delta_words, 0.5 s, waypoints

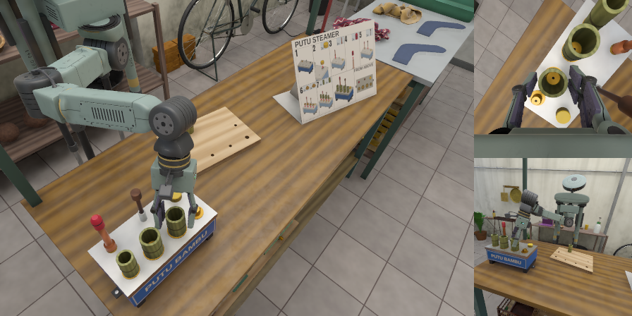R -98 612 350, -2 95 -32, -100 0 8, 57. Base. Camera 781, 5 75 66, 100 -7 0

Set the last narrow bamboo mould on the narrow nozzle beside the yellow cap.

R left 1 up 53 away 23 B500500500
